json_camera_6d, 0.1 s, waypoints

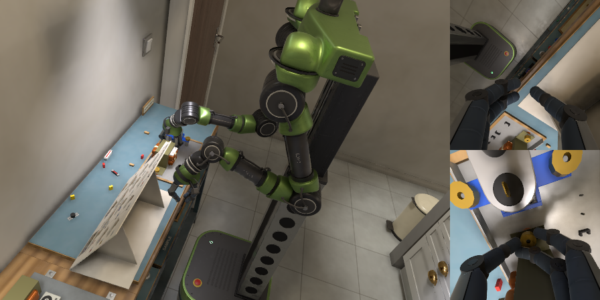R -254 -13 1490, -21 75 62, 88 43 -22, 3, tips 0 -14 142, 12 21 147, -12 -8 137. L -151 170 1160, -21 75 63, -91 8 -40, 14, tips 0 16 145, 12 -15 146, -12 -15 147. Base. Camera 1021, 21 -75 -62
{"right": {"position": [-0.254, -0.013, 1.490], "rotation": [0.430, -0.499, 0.752, 0.877, 0.429, -0.217], "gripper": 0.003, "thumb": [0.000, -0.014, 0.142], "index": [0.012, 0.021, 0.147], "middle": [-0.012, -0.008, 0.137]}, "left": {"position": [-0.151, 0.170, 1.160], "rotation": [0.349, 0.659, -0.667, -0.913, 0.079, -0.400], "gripper": 0.014, "thumb": [0.000, 0.016, 0.145], "index": [0.012, -0.015, 0.146], "middle": [-0.012, -0.015, 0.147]}, "base": [0.000, 0.000, 0.000]}

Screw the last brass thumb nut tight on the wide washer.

{"right": {"position": [-0.254, -0.013, 1.490], "rotation": [0.417, -0.505, 0.756, 0.884, 0.420, -0.207], "gripper": 0.053, "thumb": [0.000, -0.035, 0.145], "index": [0.012, 0.041, 0.146], "middle": [-0.012, 0.034, 0.146]}, "left": {"position": [-0.151, 0.170, 1.159], "rotation": [0.349, 0.658, -0.667, -0.913, 0.079, -0.400], "gripper": 0.014, "thumb": [0.000, 0.016, 0.145], "index": [0.012, -0.015, 0.147], "middle": [-0.012, -0.016, 0.147]}, "base": [0.000, 0.000, 0.000]}
